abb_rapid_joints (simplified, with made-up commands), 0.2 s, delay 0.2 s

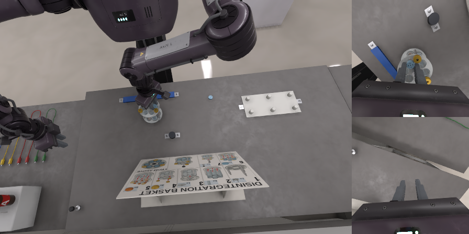R joints 107 74 -121 106 -75 0 11, 420 -386 157, 0 0 -100, -94 -35 0, 25. L joints 94 3 -116 113 -65 -6 68, 295 -23 100, 0 0 -100, 77 -63 0, 19. Torso joints 815. Base. Camera 673 86 790, -40 -2 -92, 14 99 -9
T_ROB_R: MoveAbsJ [107.2,73.8,-120.6,106.5,-75.1,0.2,10.8], v10, fine, tool0;
T_ROB_R: g_MoveTo 24.7;
T_ROB_L: MoveAbsJ [94.0,3.4,-116.0,113.4,-64.6,-6.4,68.3], v10, fine, tool0;
T_ROB_L: g_MoveTo 19.5;
Set_torso [815.4];
Set_base [0.0,0.0,0.0];

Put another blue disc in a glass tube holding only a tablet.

T_ROB_L: MoveAbsJ [93.4,3.2,-116.6,112.8,-64.2,-6.9,67.9], v20, fine, tool0;
T_ROB_L: g_MoveTo 34.5;
